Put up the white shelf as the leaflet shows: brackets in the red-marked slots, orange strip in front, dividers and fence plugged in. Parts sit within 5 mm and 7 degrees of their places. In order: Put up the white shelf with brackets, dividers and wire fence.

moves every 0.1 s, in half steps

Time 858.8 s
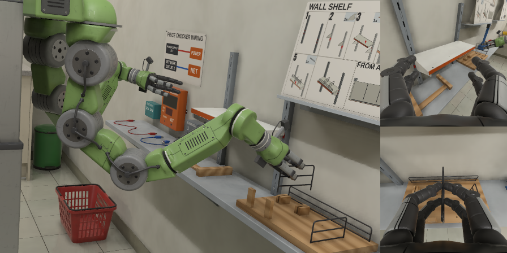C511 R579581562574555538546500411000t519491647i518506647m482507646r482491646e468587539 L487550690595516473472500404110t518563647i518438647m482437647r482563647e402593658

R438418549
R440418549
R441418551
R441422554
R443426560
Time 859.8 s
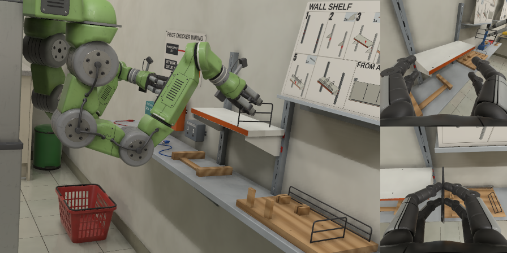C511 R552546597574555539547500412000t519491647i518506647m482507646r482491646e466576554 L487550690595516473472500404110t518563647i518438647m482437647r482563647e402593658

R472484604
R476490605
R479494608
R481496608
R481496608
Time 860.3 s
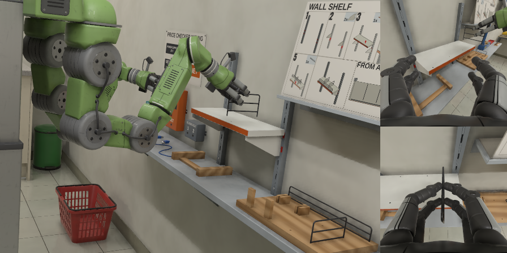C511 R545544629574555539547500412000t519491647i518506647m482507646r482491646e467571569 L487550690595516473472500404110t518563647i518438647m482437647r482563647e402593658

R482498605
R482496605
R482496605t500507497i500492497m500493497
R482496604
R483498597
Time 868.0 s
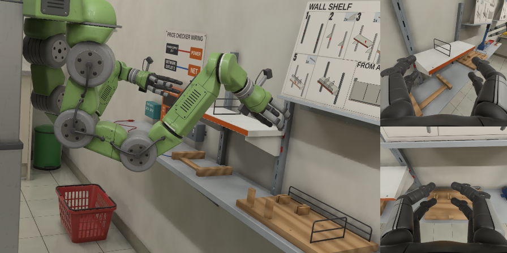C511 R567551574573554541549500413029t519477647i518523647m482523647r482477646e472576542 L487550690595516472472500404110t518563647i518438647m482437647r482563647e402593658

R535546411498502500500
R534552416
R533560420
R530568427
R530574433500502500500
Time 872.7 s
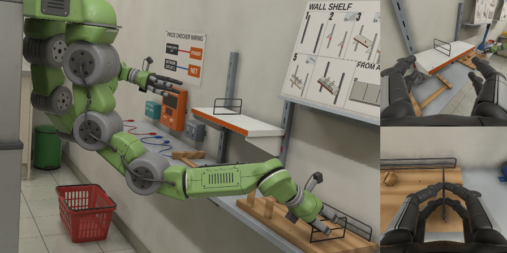C511 R600610535573556539547499412000t519493646i518508646m482509646r482493646e480586529 L487550690595516473472500404110t518563647i518438647m482437647r482563647e402593658

R498474500
R496448501
R491426508
R481418518
R463418538
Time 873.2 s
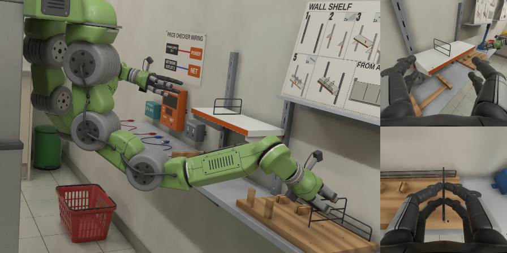C511 R598594537574556539547499412000t519493646i518508646m482508646r482492646e480583530 L487550690595516473472500404110t518563647i518438647m482437647r482563647e402593658

R446426556e474506522
R439430563e468506525
R437430563e472500524
R437430563502498500500e476498521
R437432563
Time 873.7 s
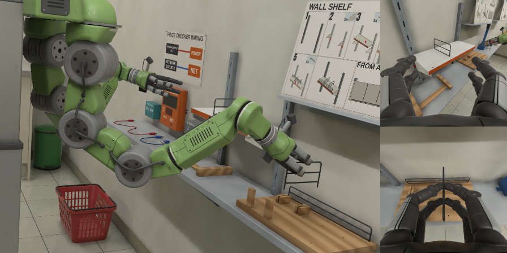C511 R581575554574555539547499412000t519493646i518508646m482508646r482492646e472584536 L487550690595516473472500404110t518563647i518438647m482437647r482563647e402593658

R439432563
R439432563502500502500
R438432565
R438432567
R441434571
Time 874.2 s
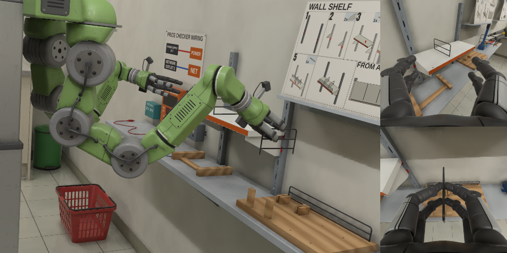C511 R566559570574555539546500411000t519493646i518508646m482508646r482492646e467580542 L487550690595516473472500404110t518563647i518438647m482437647r482563647e402593658

R446440576
R452448585502498500500
R459454592
R468462598e512478549
R476472603502498502500t499506497i500492497m500493497e515480554
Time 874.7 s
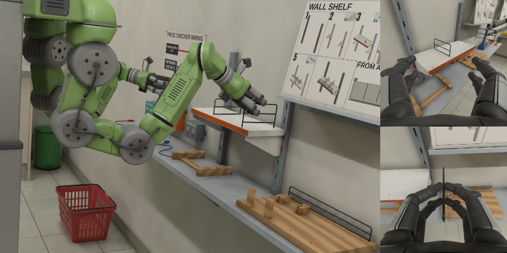C511 R554546594574555539547501411000t519493646i518508646m482508646r482492646e467574552 L487550690595516473472500404110t518563647i518438647m482437647r482563647e402593658

R484482605e515484556
R491488608
R493494607
R495494607
R496496605
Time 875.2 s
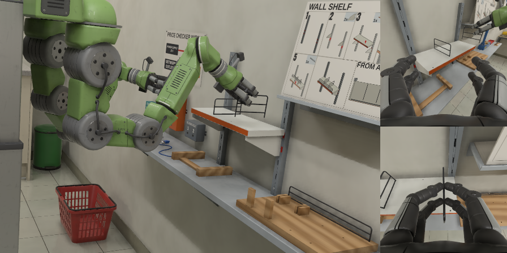C511 R552543627573556540547502412000t518493646i518508647m482508646r482492646e470569568 L487550690595516473472500404110t518563647i518438647m482437647r482563647e402593658

R498496600
R497498588
R498500574504500499500
R499508557
R500516539
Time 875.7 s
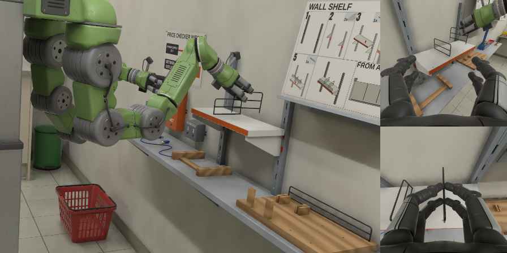C511 R551544648573555540547503412000t518493646i518508647m482508646r482492646e471564580 L487550691595516473472500404110t518563647i518438647m482437647r482563647e402593658

R500528518
R499534504
R499522496
hold
hold
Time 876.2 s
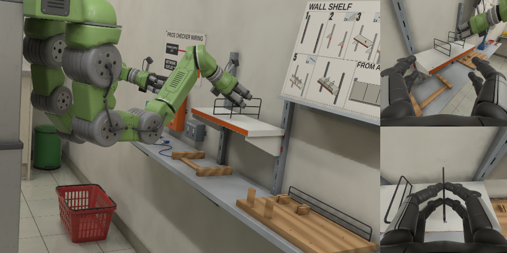C511 R551550651573555541547503412000t518493646i518508647m482508646r482492646e469567580 L487550691595516473472500404110t518563647i518438647m482437647r482563647e402593658

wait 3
R501498496
hold
R499500496
hold
R499498496t501506498i499491496
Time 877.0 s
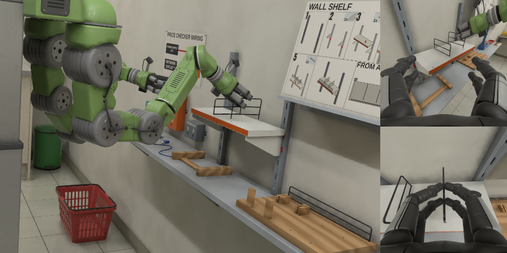C511 R551550650573555541547503412000t518493646i518508647m482508646r482492646e470567580 L487550691595516473472500404110t518563647i518438647m482437647r482563647e402593658

hold
hold
hold
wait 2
R497500496500500498500
R497500496499500496500
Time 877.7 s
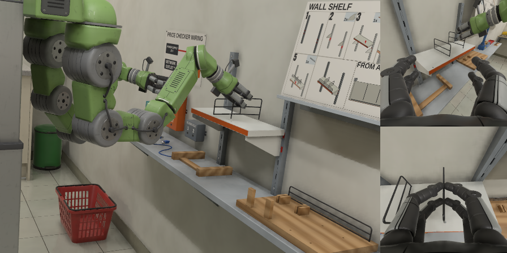C511 R551550650573554540547502412000t519493647i518508647m482508646r482492646e469567580 L487550691595516473472500404110t518563647i518438647m482437647r482563647e402593658

R500500498499498496500
R500500498
R499502496500500498500
R497500496499500496500
R497500496
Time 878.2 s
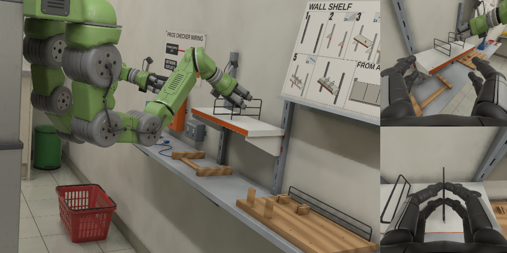C511 R551550650574553541548501412000t519493647i518508647m482508646r482492646e469568579 L487550691595516473472500404110t518563647i518438647m482437647r482563647e402593658

R499500496499500496500
R499504496
R500508498
R500508498
R499508496
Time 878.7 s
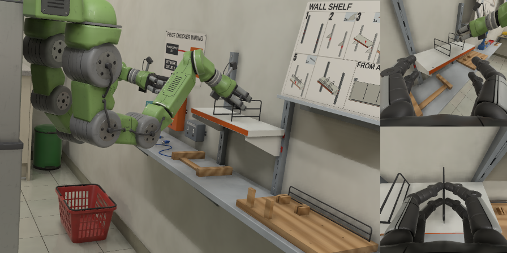C511 R551552650576552540548499412000t519493647i518508647m482508646r482492646e468570579 L487550691595516473472500404110t518563647i518438647m482437647r482563647e402593658

hold
hold
hold
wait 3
R500506498
R500512498
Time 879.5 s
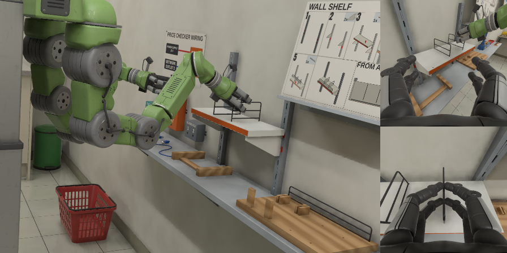C511 R551554650576552540548499412000t519493647i518508647m482508646r482492646e468571578 L487550691595516473472500404110t518563647i518438647m482437647r482563647e402593658

R500514498
R500512498
hold
R499502496
hold
hold
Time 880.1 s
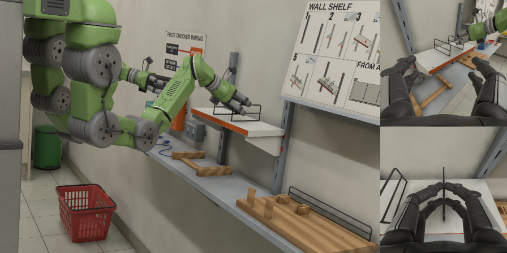C511 R552556650576551540548499412000t519493647i518508647m482508646r482492646e467572577 L487550691595516473472500404110t518563647i518438647m482437647r482563647e402593658

Rt499506497m500494498
Rt499496502i500501501m500504502r500497502
Rt499473506i500525506m500526506r500476505
Rt500454506i500541506m500542506r500453505
R500498498t500448499i500559498m500551500r500449501
Rt500462494m500540494r500463496
